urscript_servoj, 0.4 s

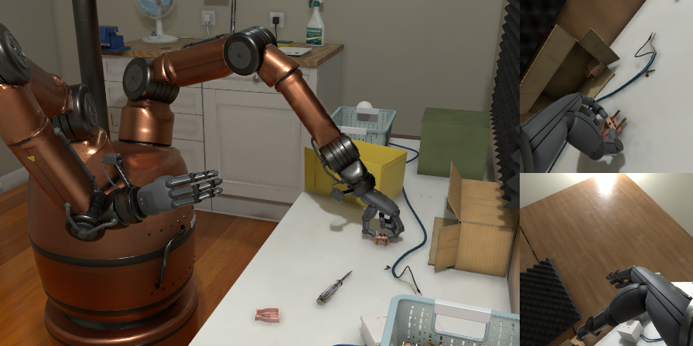R joints 66 38 16 143 -68 -95 56, 388 -278 257, 69 71 16, 65 -70 31, 81, tips 13 -10 103, 18 89 104, 3 90 105, -11 90 102. L joints -22 71 -27 77 125 -4 -109, 650 76 15, 0 -1 -100, -100 -6 0, 13, tips 14 -21 91, 14 -56 92, 5 -37 58, -8 -35 51. Torso joints 40. Camera 764 -1053 585, -32 88 -35, 94 34 0
servoj([1.1455, 0.6673, 0.2859, 2.4950, -1.1883, -1.6570, 0.9815]) # right
rq_move(0) # right
set_thumb([0.013, -0.010, 0.103]) # right
set_index([0.018, 0.089, 0.104]) # right
set_middle([0.003, 0.090, 0.105]) # right
set_ring([-0.011, 0.090, 0.102]) # right
servoj([-0.3797, 1.2454, -0.4753, 1.3355, 2.1788, -0.0769, -1.9101]) # left
rq_move(214) # left
set_thumb([0.014, -0.021, 0.091]) # left
set_index([0.014, -0.056, 0.092]) # left
set_middle([0.005, -0.037, 0.058]) # left
set_ring([-0.008, -0.035, 0.051]) # left
set_torso([0.040])

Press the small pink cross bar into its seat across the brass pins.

servoj([-0.3724, 1.2524, -0.4708, 1.3252, 2.1760, -0.0786, -1.9108]) # left
rq_move(225) # left
set_thumb([0.014, -0.022, 0.090]) # left
set_index([0.015, -0.052, 0.090]) # left
set_ring([-0.008, -0.034, 0.051]) # left
